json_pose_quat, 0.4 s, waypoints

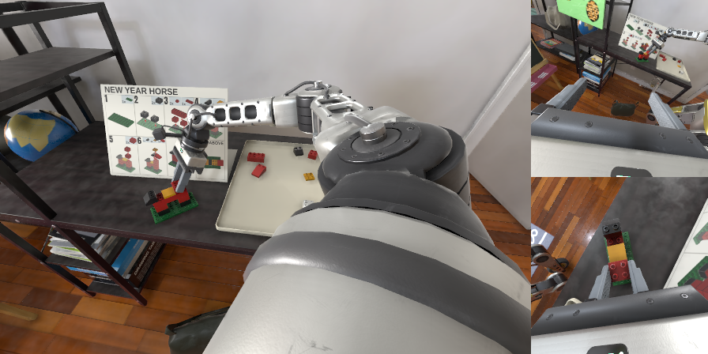R 512 -347 85, 26 46 -85, 88 -48 0, 31. L 318 402 276, 53 -78 -34, -82 -57 4, 110. Base. Head -62 43. Camera 79 -73 523, 35 -65 -68, -88 -48 0
{"right": {"position": [0.512, -0.347, 0.085], "rotation": [0.139, -0.827, -0.490, -0.238], "gripper": 0.031}, "left": {"position": [0.318, 0.402, 0.276], "rotation": [0.280, 0.730, -0.368, 0.504], "gripper": 0.110}, "base": [0.000, 0.000, 0.000], "head": [-1.074, 0.744]}

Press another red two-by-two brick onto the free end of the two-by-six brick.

{"right": {"position": [0.512, -0.347, 0.073], "rotation": [0.144, -0.828, -0.488, -0.235], "gripper": 0.000}, "left": {"position": [0.318, 0.401, 0.276]}}
